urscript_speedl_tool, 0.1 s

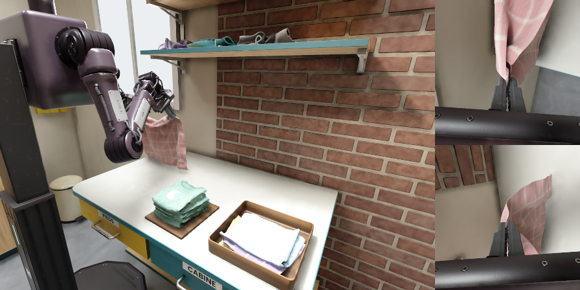R -216 209 1068, 34 79 51, -44 61 -66, 2. L -452 251 1227, 35 79 51, -44 61 -66, 3. Base. Camera 530, 0 32 95, 100 -1 0

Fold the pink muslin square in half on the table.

speedl(in_tool([-0.002, -0.055, -0.073, 0.00, 0.00, 0.00]), a=5) # right
rq_move(255) # right
speedl(in_tool([0.000, -0.053, -0.072, 0.00, 0.00, 0.00]), a=5) # left
rq_move(255) # left
set_base([0.000, 0.000, 0.00])
